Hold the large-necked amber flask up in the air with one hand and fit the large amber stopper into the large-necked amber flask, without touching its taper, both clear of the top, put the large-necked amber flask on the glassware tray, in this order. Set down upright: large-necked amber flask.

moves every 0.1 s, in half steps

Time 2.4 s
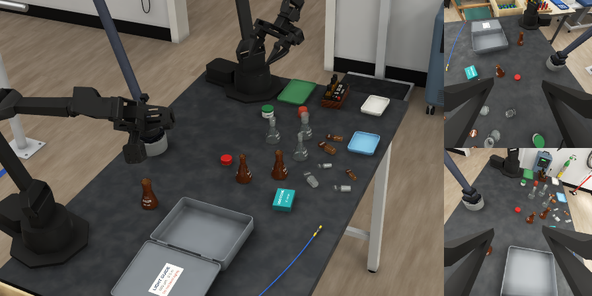C536 R449728593534569563594479473066 L512727670446571455437500577066

R502488501500500496490 L498488499496500500476
R505492496496502494500 L501488498493502496500
R509500487491504491500 L504490497490508493500
R518522460472508484500 L509498496482518482500
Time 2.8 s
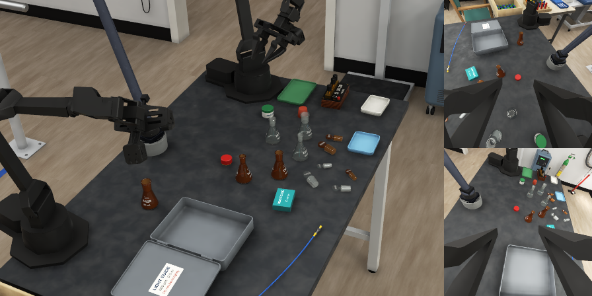C536 R450728592536571561593477472056 L512727670446571455439503579042

R527548426451514473500 L518506496473532468500
R533566391429516464500 L527516491465548455500
R533572364410514456500 L534524490461560444500
R528566353398506453500 L539528491459566439500
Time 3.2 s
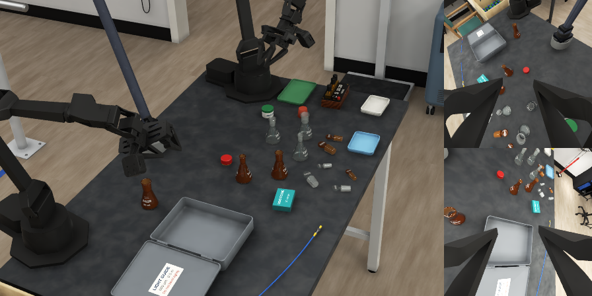C536 R455741575552580528585452479056 L516731669451576456467530589042

R522550352390498451500 L540528491459572436500
R514532363388486452500 L539528493459576436500
R510514379388476456500 L538528492462578438500
R507502403390466460500 L537530494465578437500
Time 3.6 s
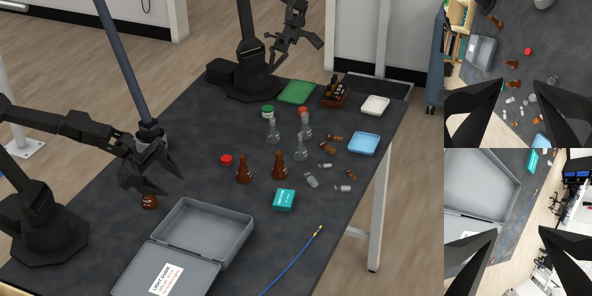C536 R457749554570570487571433521056 L522736668461582458522553582042

R508492419391460462500 L537532494468580439500
R507486443396452467500 L535532493470584440500
R507486470398444470500 L535534493475586440500
R505490498405438474500 L533534492476588441500
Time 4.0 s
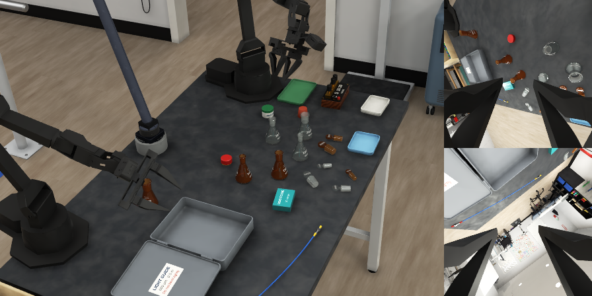C536 R458749545585546475548450573056 L528742668470587461572547550042

R502500523413430476500 L533534492478590442500
R495512549422424481500 L531532491482592443500
R486526571429416486500 L533532492484594444500
R471538593438412489500 L534532490485594445500
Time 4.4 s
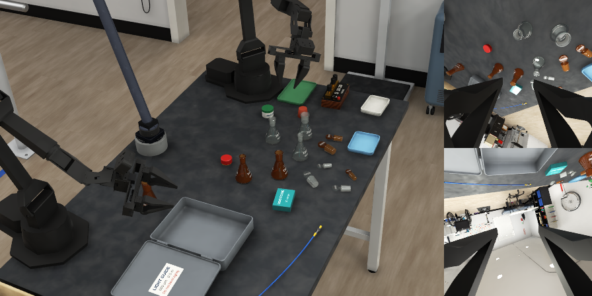C536 R458752552595530497508485599056 L533748667479591465598522499042

R455548610449406490500 L536530491487596446500
R436554620462402492500 L534530490489598447500
R415556627474400494500 L534528490493600447500
R393552625487398495500 L534528490495600448500
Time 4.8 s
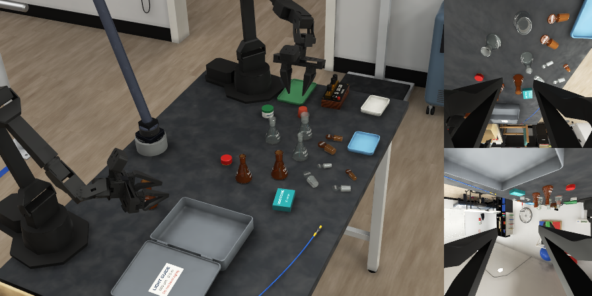C536 R448761571586530540456507589056 L539754666488595470584493446042

R375546622498396499500 L534528490496600451500
R373542608509404500500 L535528489498602452500
R383542588514418503500 L535528489501602453500
R411544564516440504500 L533530488503604454500
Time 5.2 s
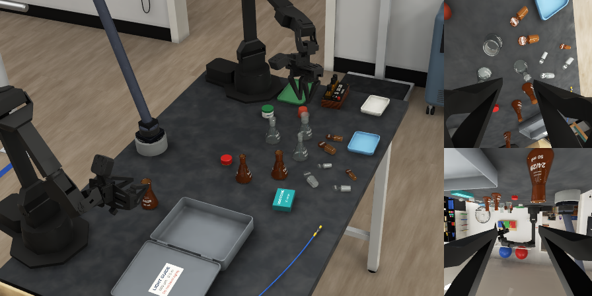C536 R429768588555528578418505556056 L545760665497597475536477409042

R446548540513464502500 L533528488507606456500
R475544523509482500500 L533526488508606457500
R491534513 L535526489510606458500
R498522508 L534524486511606461500
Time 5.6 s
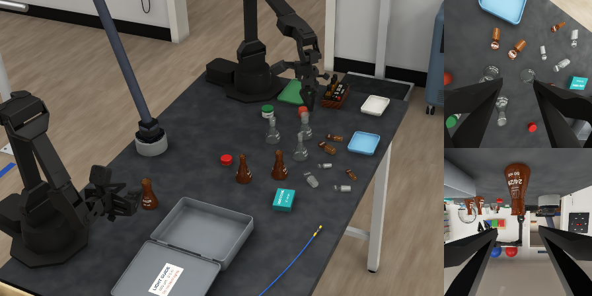C536 R424775592546525585412502547056 L551766665506598480472482406042

L534526486512602463500
L530532486511588470500
L525538486508570475500
L519546489505548482500
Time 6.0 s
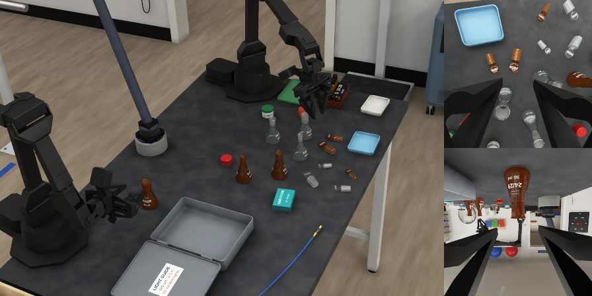C536 R424776592546525585412501547056 L555773663512598483430496429042

L510552494
L505544496501512494500
L502530496499506497500
L500516496
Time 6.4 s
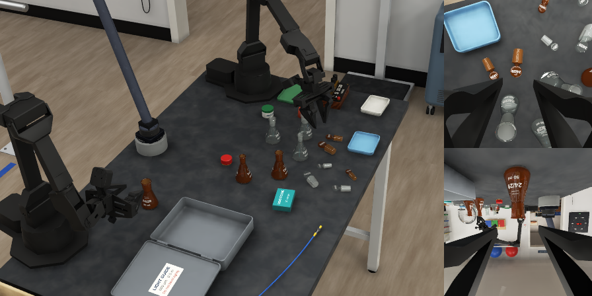C536 R424776592546525585412501547056 L556780663514598483424499435042

hold
hold
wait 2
R500502509500498500500 L501500498
R503508517500496500500 L503506499
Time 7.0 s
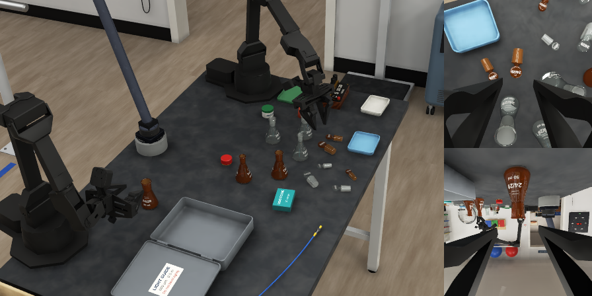C536 R424776592546525585412501547056 L557781663514598483424499435042

R508520529501496503500 L504522500500504500500
R517530538501496503500 L509536500500506500500
R525534540 L512546499500506500500
R530532538500498500500 L513548497500504500500
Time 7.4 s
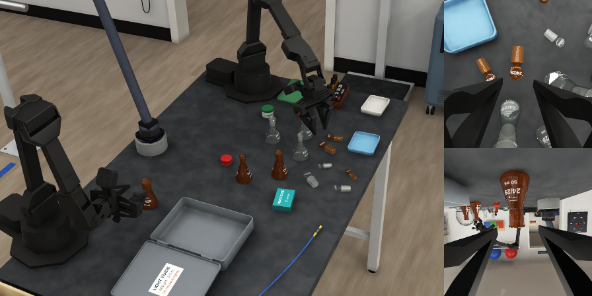C536 R426780596543526586411499545056 L557787663513598483422500437042

R531526536 L511546497
R529518535 L509542496498502499500
R527512536 L509536496
R523508534 L509530496
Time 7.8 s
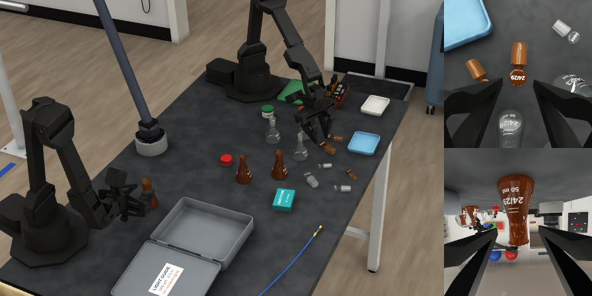C536 R430784602543526587411499545056 L558795662513598484421500439042

R519504528 L509520496
R515502519 L508512497
hold
L507498499
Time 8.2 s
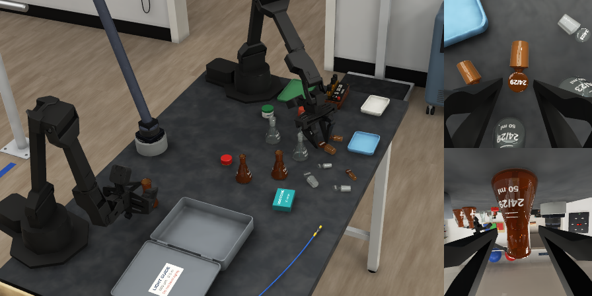C536 R431786606543526587411498545056 L558798662513598483421500439042

hold
hold
hold
R505496503500498496460 L507494499498500499460
R505496503500498496460 L507494499498500499460
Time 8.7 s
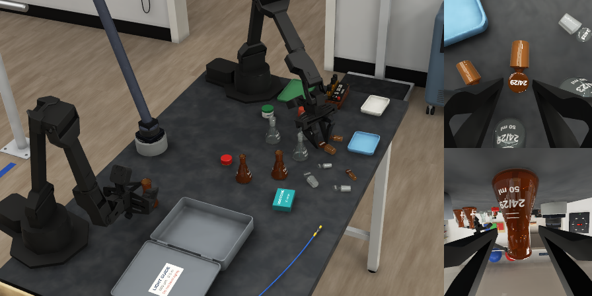C536 R431786606543526586411498545052 L558798662513598483421500439035

R505496503500498496460 L507494499498500499460
R505494503500498496460
R505494503500500496462
hold
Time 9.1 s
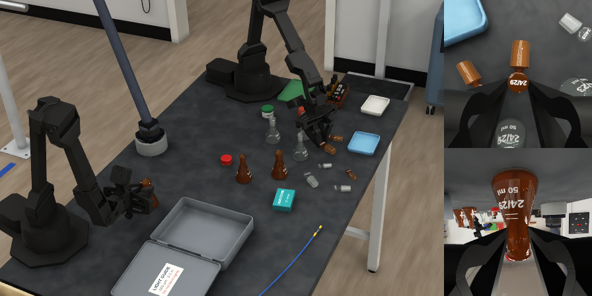C536 R432786606543526586411499545025 L558798662512598483421500439025

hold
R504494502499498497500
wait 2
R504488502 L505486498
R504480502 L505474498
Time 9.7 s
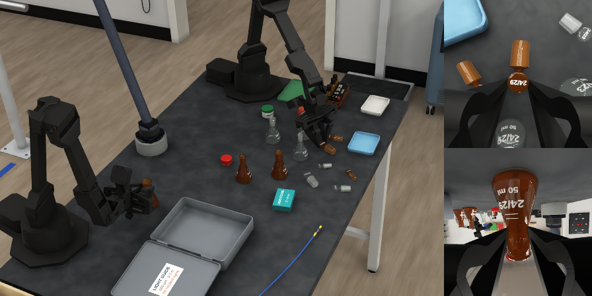C536 R432786606543526586411499545024 L558798662512598483421500439025

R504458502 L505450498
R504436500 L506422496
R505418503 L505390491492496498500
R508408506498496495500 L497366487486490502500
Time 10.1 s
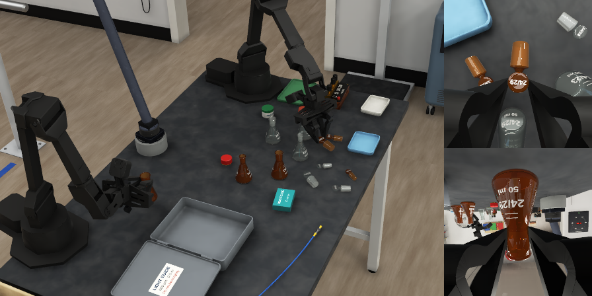C536 R432779606543526587411497545025 L557793663511598486421500439027

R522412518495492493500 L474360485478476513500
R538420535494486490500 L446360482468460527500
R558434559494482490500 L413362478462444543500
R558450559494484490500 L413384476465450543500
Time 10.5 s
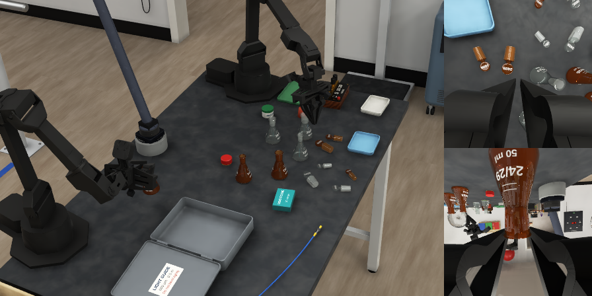C536 R436768610539528588409499540025 L550776662502597477435484426002

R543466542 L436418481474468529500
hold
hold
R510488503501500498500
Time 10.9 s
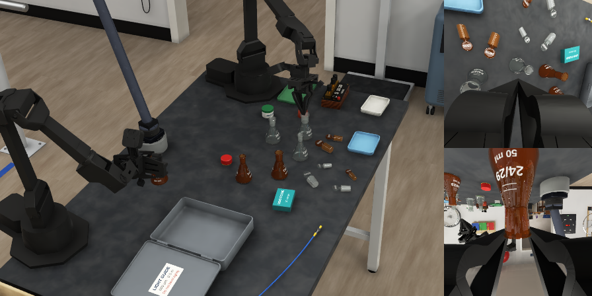C536 R440765615535529589407502536025 L543768660493595468449469420000

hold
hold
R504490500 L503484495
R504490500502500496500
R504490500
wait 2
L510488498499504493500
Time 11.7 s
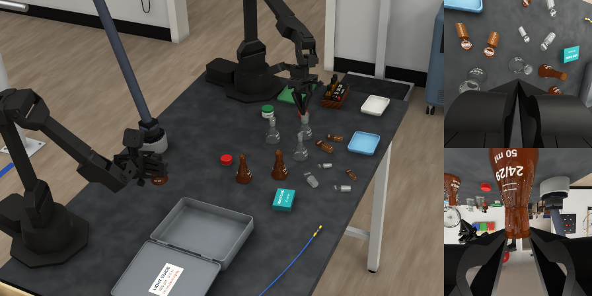C536 R440765615535529589407502536025 L543768660493594468449469420000

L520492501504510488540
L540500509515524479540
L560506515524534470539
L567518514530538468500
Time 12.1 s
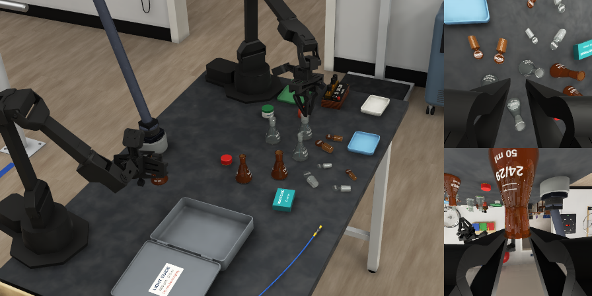C536 R440765615535529589407502536025 L548771663499598479436483425025

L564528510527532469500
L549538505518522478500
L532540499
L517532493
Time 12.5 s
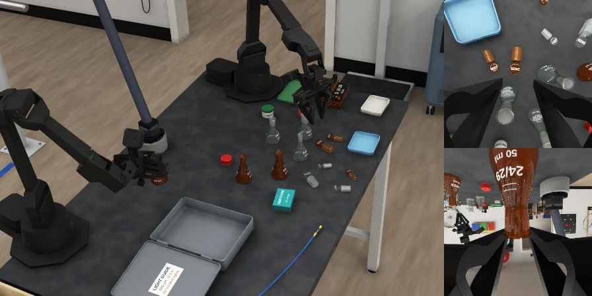C536 R440765615535529589407502536025 L555778664508599489426499432042

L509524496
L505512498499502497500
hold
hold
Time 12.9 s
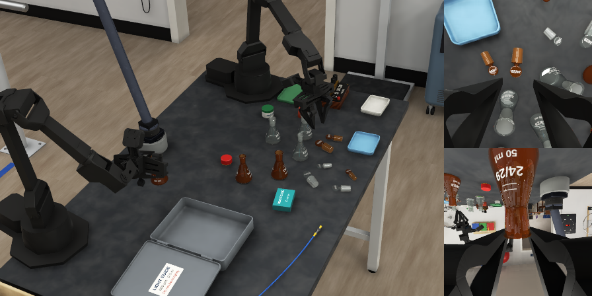C536 R440765615535529589407502536025 L555781664509599489426499433042

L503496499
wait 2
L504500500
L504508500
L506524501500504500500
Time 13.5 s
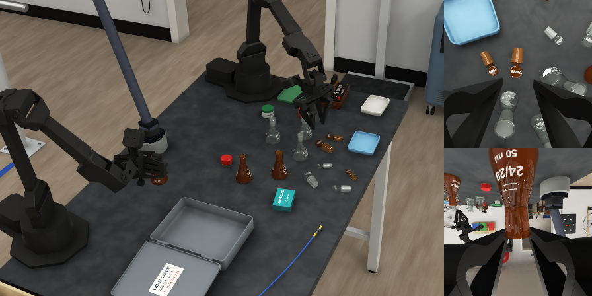C536 R440765615535529589407502536025 L555782664509599489426499433042

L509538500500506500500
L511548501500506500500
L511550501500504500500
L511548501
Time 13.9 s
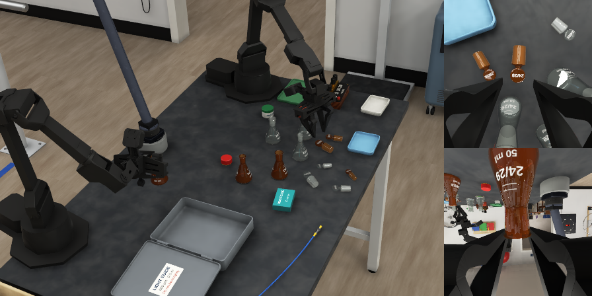C536 R440765615535529589407502536025 L556790664508599490423500436042

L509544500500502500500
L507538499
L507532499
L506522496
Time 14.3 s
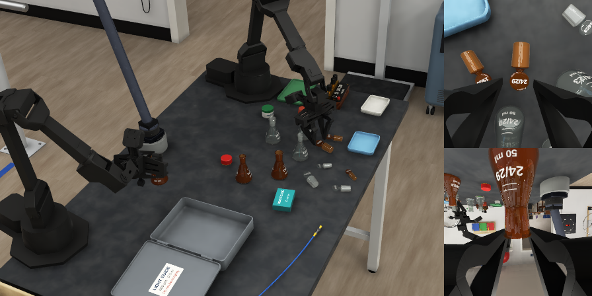C536 R440765615535529589407502536025 L556797664508599491423500436042

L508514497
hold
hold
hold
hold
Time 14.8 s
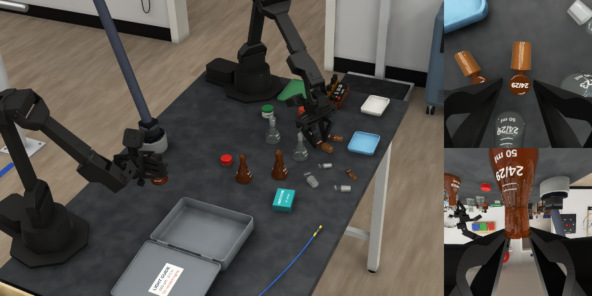C536 R440765615535529589407502536025 L557799664508599491423500436042

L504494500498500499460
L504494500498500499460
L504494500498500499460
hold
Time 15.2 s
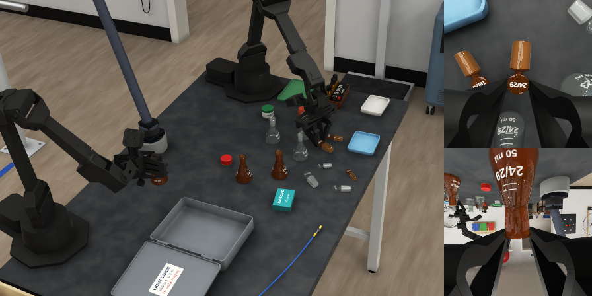C536 R440765615535529589407502536025 L557799664508599491423500436026

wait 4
R502502501501500498500
R502514501502500501500
R499534502
R499548502
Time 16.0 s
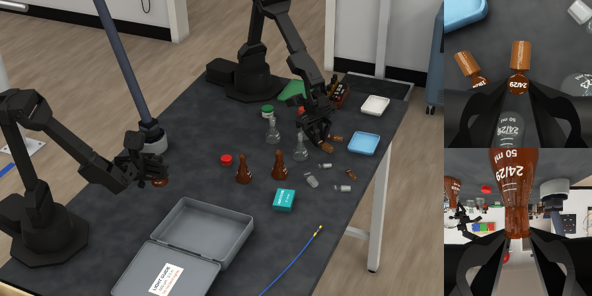C536 R440768615535530589407501536025 L557799664508599491423500437025

R499554502
R502550501
R502540501504502502500
R502530501
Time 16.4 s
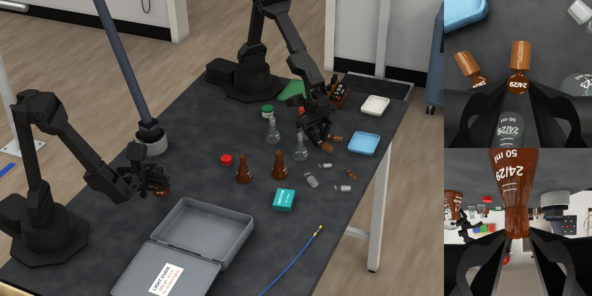C536 R440777615535530589407501536025 L557799664508599491423500437025

R502522501
R502518501
R502514501
R502508501
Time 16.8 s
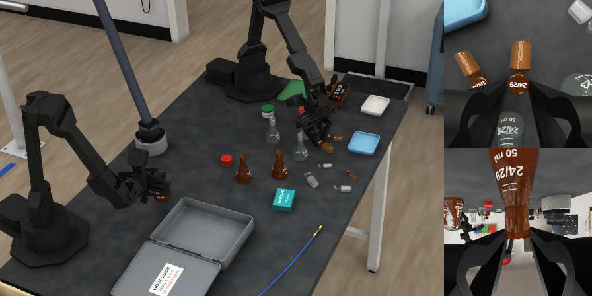C536 R440780615535529589407499537025 L557799664508599491423500437025

hold
R501508498498500499500
hold
hold
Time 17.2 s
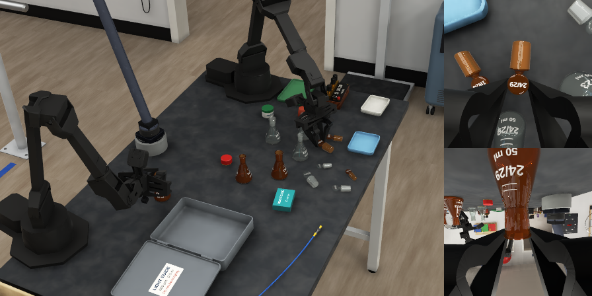C536 R440780615535527590407500536025 L557799664508599491423500437025

R499508497496500500519
hold
R501506498
hold
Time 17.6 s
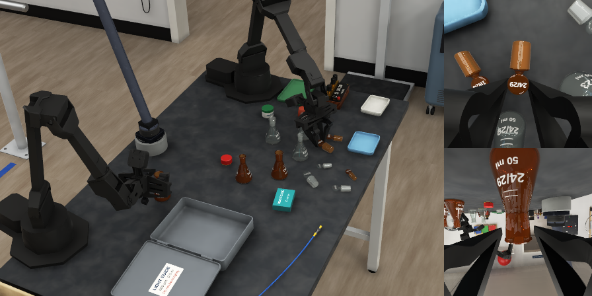C536 R440781615535529589407500537044 L557799664508599491423500437025

hold
R500498500501500498500
R501500498
R499506497
R498512495
